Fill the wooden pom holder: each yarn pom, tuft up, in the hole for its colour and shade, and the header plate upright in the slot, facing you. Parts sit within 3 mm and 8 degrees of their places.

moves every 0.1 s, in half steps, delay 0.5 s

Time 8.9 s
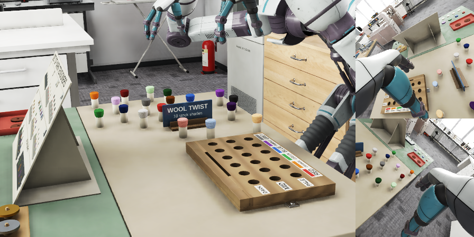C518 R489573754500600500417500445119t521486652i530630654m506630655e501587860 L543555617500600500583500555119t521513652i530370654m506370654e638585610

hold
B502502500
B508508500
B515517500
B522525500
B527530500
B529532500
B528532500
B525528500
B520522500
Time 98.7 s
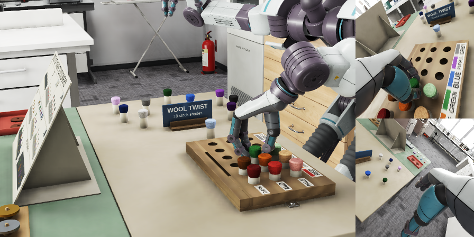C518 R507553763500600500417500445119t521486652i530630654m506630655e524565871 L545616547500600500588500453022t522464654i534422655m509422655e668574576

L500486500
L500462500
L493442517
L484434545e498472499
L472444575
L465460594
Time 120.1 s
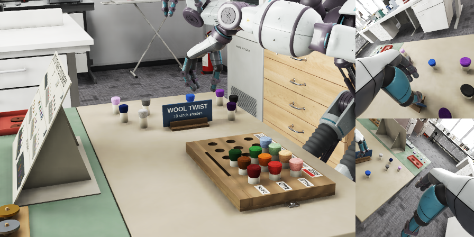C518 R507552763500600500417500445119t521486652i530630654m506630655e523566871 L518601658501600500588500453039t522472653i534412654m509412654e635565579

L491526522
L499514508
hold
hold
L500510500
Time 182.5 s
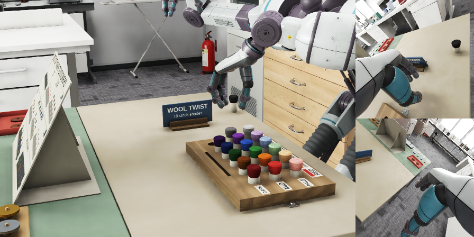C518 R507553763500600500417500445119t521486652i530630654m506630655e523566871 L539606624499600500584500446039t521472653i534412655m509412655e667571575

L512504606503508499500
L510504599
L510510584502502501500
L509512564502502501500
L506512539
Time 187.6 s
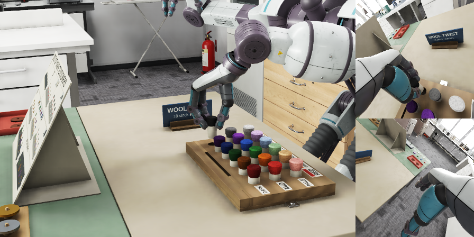C518 R507553763500600500417500445119t521486652i530630654m506630655e524565871 L521607581500600501588501453016t522461653i533425655m509425654e653573576

L500518500
L500522500e504502500
L500526500t500494499i500504499m500503499
L502526501t500498500i500501500m500501500
L500526500t500501500i500499500m500499500
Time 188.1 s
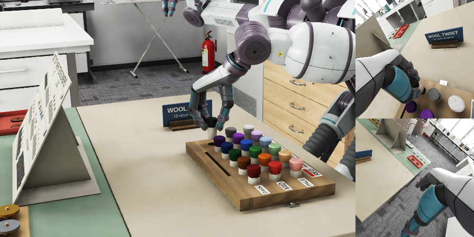C518 R507553763500600500417500445119t521486652i530630654m506630655e524565871 L521609581500600500588501453016t522461653i533425655m509425654e653574576

L500516500
L500506500t500501500i500499500m500499500
Li500499500m500499500
Lt500503500i500496500m500496500
Lt500507500i500491500m500491500
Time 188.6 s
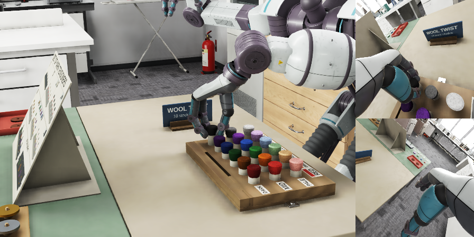C518 R507553763500600500417500445119t521486652i530630654m506630655e523566871 L521614581500600500588501453016t522461653i534425655m509424654e654575576

Lt500509500i500490500m500489500
Lm500492500
Lt500503500m500497500
hold
hold
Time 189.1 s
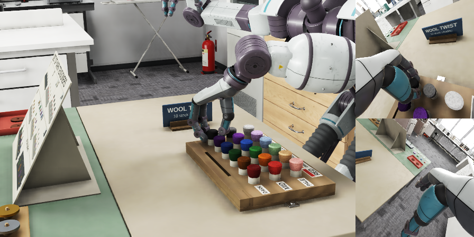C518 R507553763500600500417500445119t521486652i530630654m506630655e523565871 L521616581499600500588501453021t521463653i534422655m509422654e654576576

L500498500
L500480500
L499456502
L493436523
L486432551e480470501
L479446575500508500500e473472502
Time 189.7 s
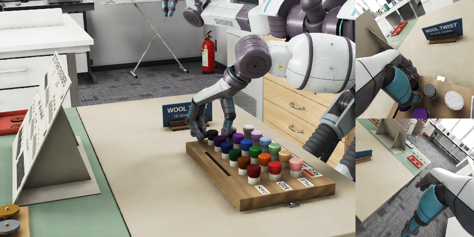C518 R507553763500600500417500445119t521486652i530630654m506630655e523566871 L521616581499600501588501453039t521472653i534413655m509412654e654576576

L476466587500520500500
L477486585501530498500
L480494578501536498500t500498500i500502500m500501500
L480498572500538500500t500495500i500505500m500504500e449504510
L480498572500538500500t500495500i500506500m500505500e446498511
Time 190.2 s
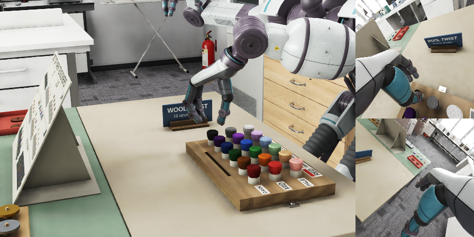C518 R507552763500600500417500445119t521486652i530630654m506630655e523565871 L520603588499600500588501452039t521472653i534413655m509412654e652572576

L480498572500538500500t500495500i500505500m500505500
L481500574501538498500t500499500i500502500m500501500
L480502572501538498500t500496499i500503499m500502499
L480502572501538498500t500499500i500501500m500501500
L480504576502536501500t500499500i500501500e440502521
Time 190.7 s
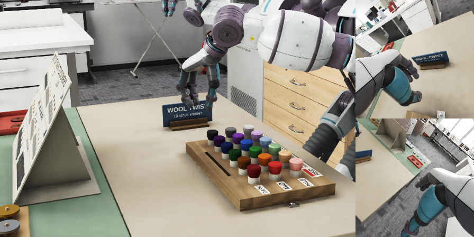C518 R507553763500600500417500445119t521486652i530630654m506630655e524565871 L514600608499600500571500429033t521469653i534416655m509415654e641571578

L479506580502530501500t500497500i499502500m500502500e442500522
L481508570500520500500t500501500i500499500m500499500e451500519
L484512556t500501500i500499500m500500501
L491510533t500501500
Lm500501500
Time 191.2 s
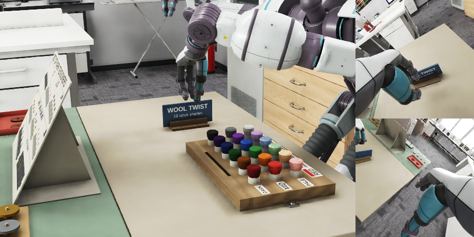C518 R507553763500600500417500445119t521486652i530630654m506630655e523566871 L509600627500600500543500410025t521465653i534420655m509419654e625573582

hold
hold
L500508500
L500518500i500502500m500502500
L500530500t500496500i500505500m500505500
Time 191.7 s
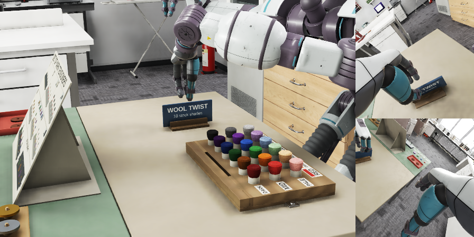C518 R506553763500600500417500445119t521486652i530630654m506630655e523565871 L506603641500600500532500405025t521465653i534419655m509419655e615573586

L501534498i500505500
L501534498i500505500m500505500
L500526500t500497500i500505500m500505500
L500516500t500497500i500505500m500505500
L500506500t500497500i500506500m500505500
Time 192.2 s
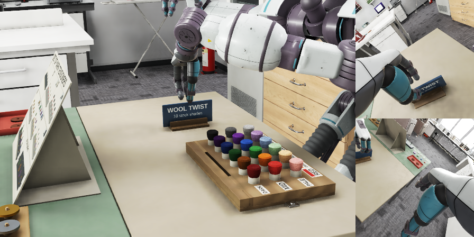C518 R507553763500600500417500445119t521486652i530630654m506630655e524565871 L506606641500600500532500405022t521464653i534421655m509421654e616575586

Lt500497500i500506500m500505500
Lt500497500i500506500m500505500
Lt500496501i500505500m500505500
Lt499500500i500502499m500501499
Lt500494498i499503498m499502498
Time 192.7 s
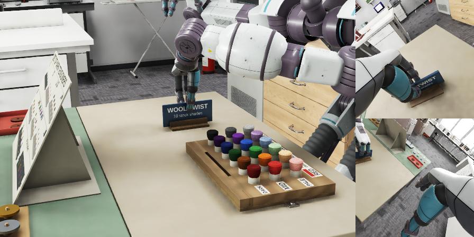C518 R507553763500600500417500445119t521486652i530630654m506630655e524565871 L506611641500600500532500405010t522459653i534428655m509428654e616578586

Lt501487495i498505497m499505497
Lt502483494i498507497m499507497
L500494500t502485495
L500474500i498508498e498480499
L500448496e498468499
